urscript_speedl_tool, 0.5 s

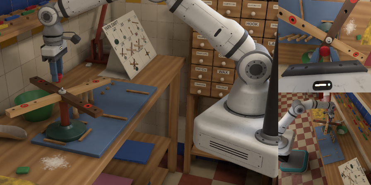R -297 503 1254, 0 100 1, -22 1 -98, 34. Base. Camera 1539, 0 41 91, 100 1 0

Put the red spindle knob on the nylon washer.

speedl(in_tool([-0.008, 0.037, -0.010, -0.01, 0.00, -0.18]), a=5)
rq_move(253)
set_base([0.000, 0.000, 0.000])
